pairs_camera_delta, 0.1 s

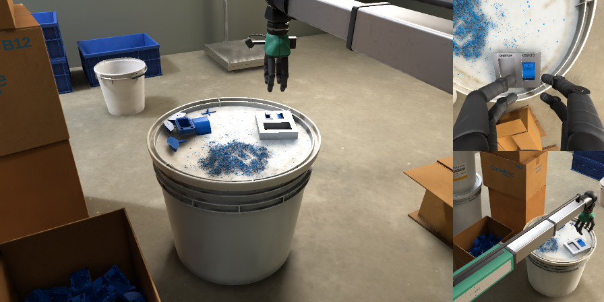R 144 -202 1126, 2 84 54, -5 -53 84, 42, tips 19 -29 147, 18 29 147, -18 28 147, -18 -28 147. Camera 966, -1 -85 -53

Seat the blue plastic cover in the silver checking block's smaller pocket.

position x=+0 y=-17 z=-11 grip=+1 thumb thumb_x=+0 thumb_y=+0 thumb_z=+0 index index_x=+0 index_y=+0 index_z=+0 middle middle_x=+0 middle_y=+0 middle_z=+0 ring ring_x=+0 ring_y=+0 ring_z=+0
